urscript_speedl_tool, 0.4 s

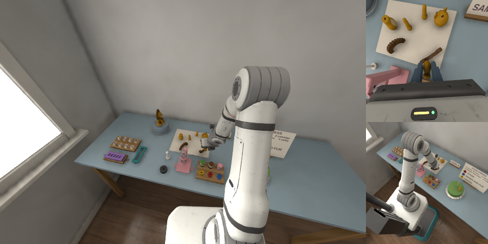R 151 667 512, -16 90 40, 98 11 14, 20. Base. Camera 778, 0 66 75, 100 0 0

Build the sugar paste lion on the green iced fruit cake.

speedl(in_tool([-0.106, 0.189, -0.073, -0.20, 0.05, 0.44]), a=5)
rq_move(209)
set_base([0.000, 0.000, 0.000])
